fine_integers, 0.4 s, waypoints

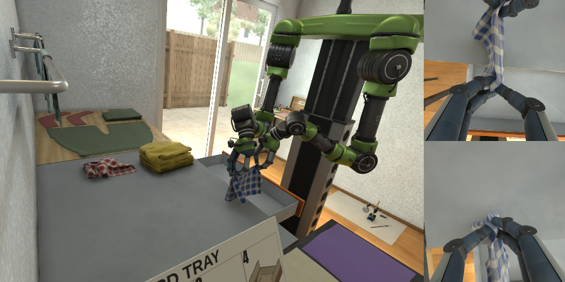R 516 -9 964, 28 -1 -96, -3 -100 0, 0, tips 0 -10 144, 12 3 146, -12 3 146. L 373 -4 964, 32 -1 -95, -4 -100 0, 0, tips 0 8 143, 12 -6 146, -12 -1 145. Base. Camera 1097 499 1382, -61 -70 -36, -78 62 12
51598,-928,96372,31063,-520,4409,0,0,-968,14404,1151,334,14576,-1151,298,14617,37262,-427,96378,30923,-624,5115,0,0,760,14265,1152,-616,14561,-1151,-145,14537,0,0,0

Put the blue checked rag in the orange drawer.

39171,2922,94494,30785,-621,5803,50,0,1996,12521,1152,-2001,13199,-1152,-2075,13223,24842,3391,94416,30693,-716,6376,0,0,-1728,12768,1151,1617,13295,-1151,2004,13236,5,1,-1
